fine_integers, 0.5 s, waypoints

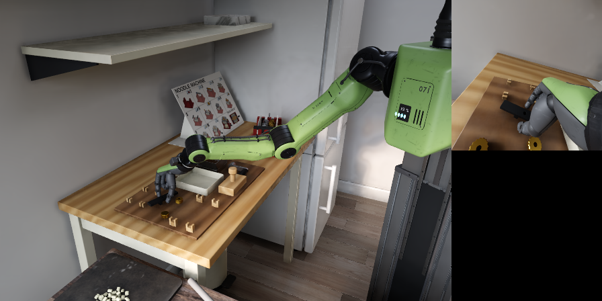R 589 -493 851, 25 7 -97, 28 -96 0, 20, tips 15 23 124, 15 71 125, 7 43 74, -10 40 66. Base. Camera 892 480 1467, -44 -80 -41, -87 48 0
58939,-49291,85077,-30459,-4273,-4029,1955,1465,2266,12408,1493,7112,12549,670,4330,7367,-977,4007,6610,0,0,0

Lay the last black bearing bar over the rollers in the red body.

58947,-49319,85051,-30491,-4258,-4015,0,1554,3635,12212,1642,5326,12275,668,4330,7272,-978,4006,6516,-3,0,4
